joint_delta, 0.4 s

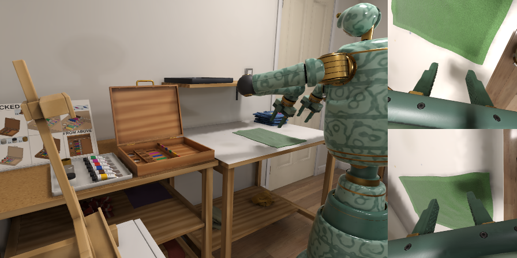R joints 57 36 -70 137 85 -136 43, 399 -124 142, 47 0 -88, -88 1 -47, 50. L joints 84 36 -97 136 82 -114 49, 394 114 139, 47 0 -88, -88 0 -47, 50. Torso joints 331. Base. Camera -440 1143 397, 83 -51 -23, -52 -85 0

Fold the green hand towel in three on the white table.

R484496500470501527470490 L480502504469508535457490 B500500500
